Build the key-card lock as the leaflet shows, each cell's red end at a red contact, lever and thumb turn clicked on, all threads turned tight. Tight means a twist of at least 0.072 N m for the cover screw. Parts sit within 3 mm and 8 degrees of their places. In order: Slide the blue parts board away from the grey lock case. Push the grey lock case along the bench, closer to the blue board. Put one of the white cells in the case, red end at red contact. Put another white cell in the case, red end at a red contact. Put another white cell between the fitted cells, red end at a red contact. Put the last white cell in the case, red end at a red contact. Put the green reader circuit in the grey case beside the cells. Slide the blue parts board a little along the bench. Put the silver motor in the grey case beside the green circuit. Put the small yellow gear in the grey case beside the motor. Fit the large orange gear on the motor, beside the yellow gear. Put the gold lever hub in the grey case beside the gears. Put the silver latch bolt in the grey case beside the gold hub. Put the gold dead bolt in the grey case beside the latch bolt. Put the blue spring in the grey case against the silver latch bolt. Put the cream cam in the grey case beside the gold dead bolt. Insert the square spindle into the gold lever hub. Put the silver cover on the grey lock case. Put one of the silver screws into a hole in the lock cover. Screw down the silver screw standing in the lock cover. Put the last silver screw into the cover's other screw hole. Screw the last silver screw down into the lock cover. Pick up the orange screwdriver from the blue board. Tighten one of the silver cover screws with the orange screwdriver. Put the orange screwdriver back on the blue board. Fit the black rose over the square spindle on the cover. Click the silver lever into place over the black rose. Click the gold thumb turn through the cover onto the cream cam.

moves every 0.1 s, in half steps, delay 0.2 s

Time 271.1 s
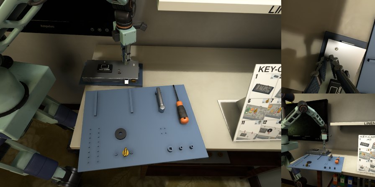C554 R488639399500600499559499419014e463521331

R498502498500386500500
R498502500500384500500e523536475
R500502502500384500500
R500502502500386500500
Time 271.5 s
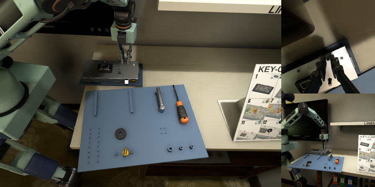C554 R488639399500600499600499492015e468527326

R498502502500388500500e519534477
R498502500502388500500
R500502500502388500500
R500502500500392498500e517534485
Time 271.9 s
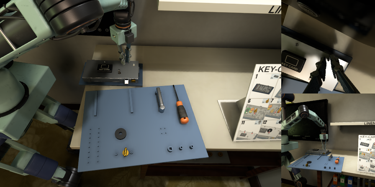C554 R488639399501600500570500571015e472535321

R502502500500408498500
R502502500500434500485
R500502502500488500500
R500504502500544500500e496492504
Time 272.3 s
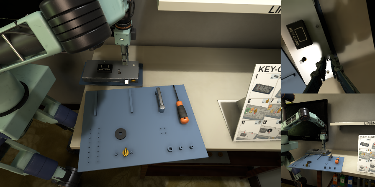C554 R488639399501600500503500600015e475541317

R500502500500584500500
R500502500500604500500
R500502500500612500500e487470515
R500502498500612502500
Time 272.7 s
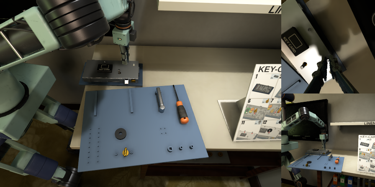C554 R488640399501600500540500591008e475540318

R500502498500612502500
R500502498500614502500e483472519
R500502498498612502500
R500502498498612502500
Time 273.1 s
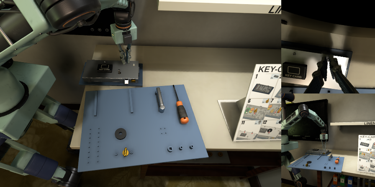C554 R488640399501600500596499529008e471532322

R500502498500614502500e481472521
R500502498500614502500
R500502498500612502500
R500502498500614502500e479478523
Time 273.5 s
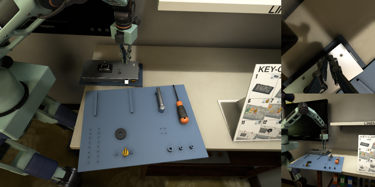C554 R488640399500600499585499447008e467526327

R500504498500614504500
R500504498500610504500
R500504498500594504500
R500504500500572502500e489490516
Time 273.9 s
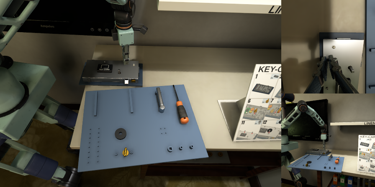C554 R488640399500600500515500401008e461520332

R500504500500542500500
hold
hold
hold
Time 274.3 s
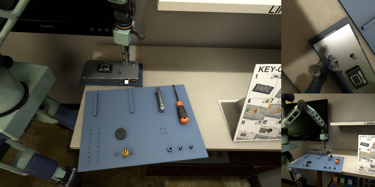C554 R488640399500600500471500404008e458517336

R500502500500470500510
R500502500500438500507
R500502500500412500500
R500504500500394500500e529528471
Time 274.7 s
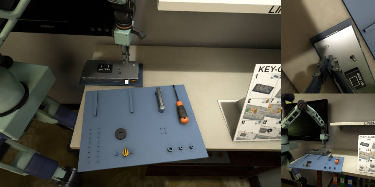C554 R488639399500600500485500401011e459517336

R500504502500386500500
R500504502502384500500
R500504502502386500500e525532471
R500504502502384500500
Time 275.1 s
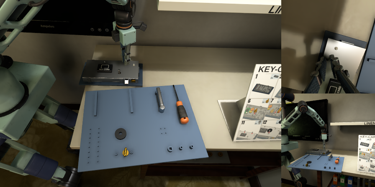C554 R488639399500600499559499419015e463522331

R500504502500386500500e525536473
R500504502500386500500
R500504502502386500500
R498502502502386500500e521536477
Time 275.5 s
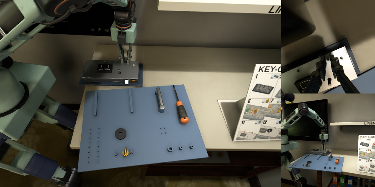C554 R488639399501600499600499492015e468528325

R498502500500388500500
R500502500500388500500
R500502500500388500500e517534481
R500502500500392498500
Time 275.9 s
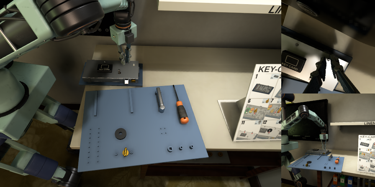C554 R488639399501600500570500571015e472535320

R502502500500406498500
R502502500502432500485e508524488
R500504500502488500500
R500504500500544500500
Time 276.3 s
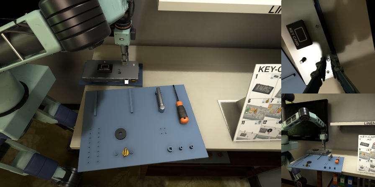C554 R488639399501600500503500600015e475541317

R500502500498584500500e492478512
R500502500500604502500
R500502498500612502500
R500502498498614502500e485470519
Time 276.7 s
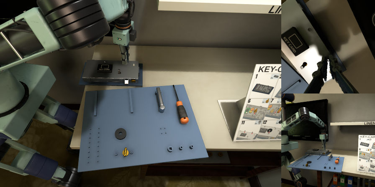C554 R488640399501600500540500592008e475540318

R500504498498612500500
R500504498498614500500e485470521
R500504498498614502500
R500504498500612502500
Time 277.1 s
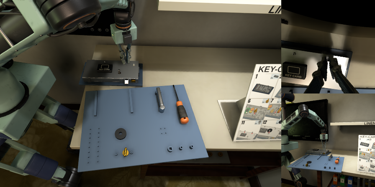C554 R488640399501600500596499530008e471533322

R500504496500614502500e479472523
R500504498498614502500
R500504498498612502500e481476525
R500504498500612502500
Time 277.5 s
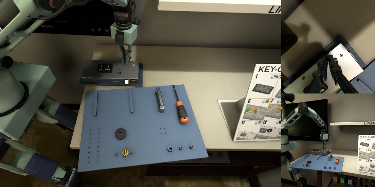C554 R488640399500600500584500446008e467526326

R500504498500614502500
R500504498500610504500e479478525
R500504498500594504500
R500504498500574502500
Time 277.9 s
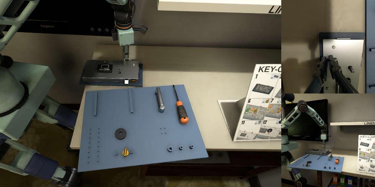C554 R488640399500600500516500401007e462520332

R500504500500542502500
hold
hold
R500502500500470500510e513512487
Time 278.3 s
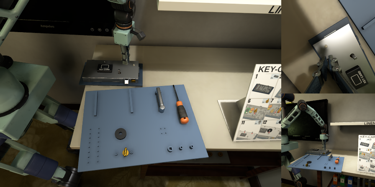C554 R488640399500600500471500404007e458517337

R500502500500438500507
R500502500500412502500
R498504502500394502500
R500504502502388500500e527528471
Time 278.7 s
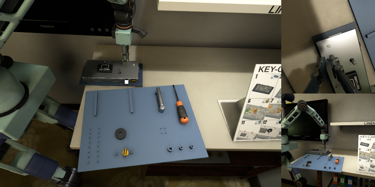C554 R488639399500600499501499400015e460518334

R500504502502386500500
R500504500500386500500e525532471
R500504502502386500500
R500504502502388500500
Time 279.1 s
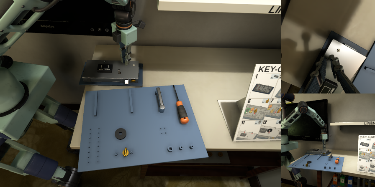C554 R488639399500600499575499434015e465523329

R500504502500388500500e523534475
R498502502500386500500
R498502502502386500500
R498502500500386500500e519536477
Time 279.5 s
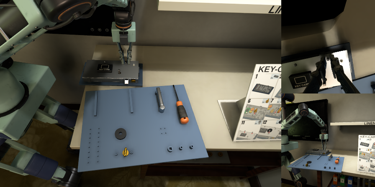C554 R488639399501600499599499514015e470530324

R500502500500386500500
R502502500500386500500
R500502500500390498500e515532485
R500502500500406498500
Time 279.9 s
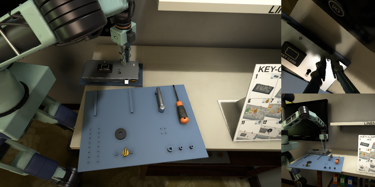C554 R488639399501600500554500584015e474538319

R500502500500434500485
R500504500500490500500
R500504500500544500500e496490502
R500504500500582500500
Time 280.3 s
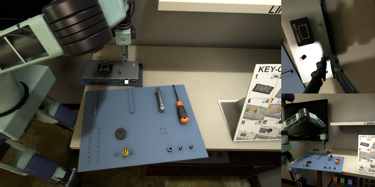C554 R488640399501600500498500600009e476543317

R500504500500604502500e489474514
R500504498500614502500
R500504498500616502500e485470515
R500504498500614502500
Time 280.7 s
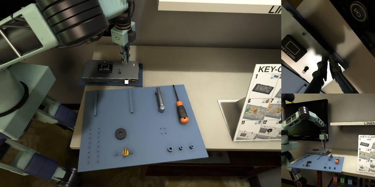C554 R488640399501600500558500582007e474539319

R500504498500614502500e483472519
R500504498498616502500
R500504498498616502500e483472523
R500504496498616502500
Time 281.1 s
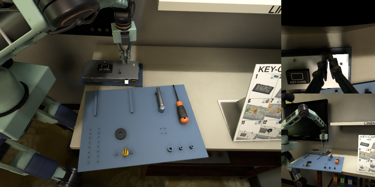C554 R488640400501600500600499510007e471532322

R500504496500616502500
R500504496500616502500e479472523
R500504498498616502500
R500504498498616502500
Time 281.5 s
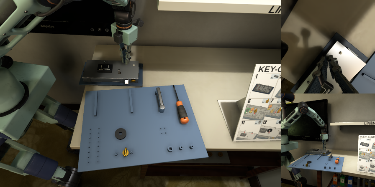C554 R488640399500600500572500431007e466525328

R500504498500614502500e479478525
R500504498500596502500
R500504498500574502500
R500504500500544502500
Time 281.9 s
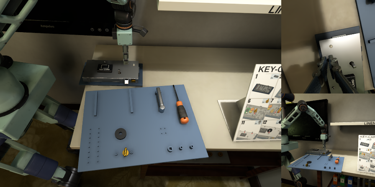C554 R488640399500600500497500400008e461519333

hold
R500504500500504500500
hold
hold
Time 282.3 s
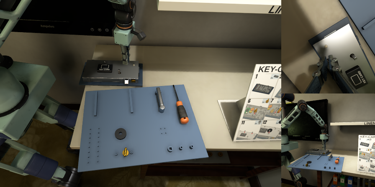C554 R488640399499600500472500404008e459517336

R500504500500472500510
R500502500500440500507e517516483
R498502500500416500500
R500504498500398500500
R500504500500388500500e527530471
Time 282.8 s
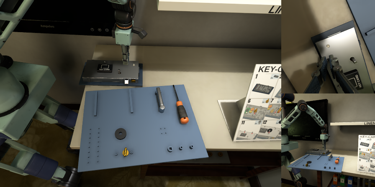C554 R488639399499600500494500400016e460519334

R502504502502388500500
R500504502502386500500
R498504502502386498500e523532475
R498504502500388500500
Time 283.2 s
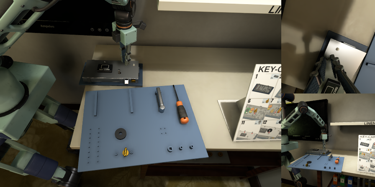C554 R488639399499600499568500427015e465524328

R500502502500388500500
R500502502500388500500e521536477
R500502500500386500500
R500502500500388500500
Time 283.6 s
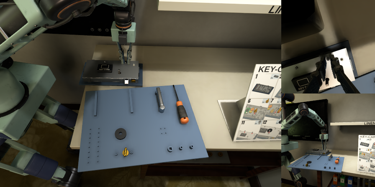C554 R488639399501600499600499503015e470530324

R498502500500388500500e517532481
R500502498500388500500
R500502500502390500500
R500502502502406500500e511528484
